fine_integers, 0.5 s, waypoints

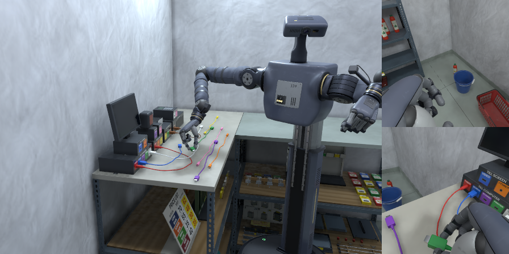R 437 -301 91, 19 46 -87, 92 -38 0, 7, tips 16 30 124, 16 60 126, 7 44 65, -10 42 58, -22 41 53. L 399 359 309, 17 -47 -86, -94 -34 0, 15, tips 17 -26 106, 17 -68 108, 7 -44 74, -10 -40 66, -21 -39 60. Base. Camera 1485 765 636, -67 -68 -29, -71 70 0
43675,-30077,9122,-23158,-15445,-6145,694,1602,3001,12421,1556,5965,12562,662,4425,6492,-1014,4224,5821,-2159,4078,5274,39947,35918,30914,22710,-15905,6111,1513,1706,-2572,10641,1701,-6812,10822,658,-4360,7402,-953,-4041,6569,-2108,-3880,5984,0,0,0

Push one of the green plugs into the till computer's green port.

45230,-32284,11093,-26389,-11120,-6944,0,1602,3801,12220,1673,5205,12333,653,4420,6473,-1059,4170,5785,-2118,4074,5266,39945,35905,30926,22708,-15905,6115,1515,1700,-2558,10641,1681,-6813,10815,658,-4361,7413,-955,-4004,6540,-2087,-3878,5996,0,0,-1
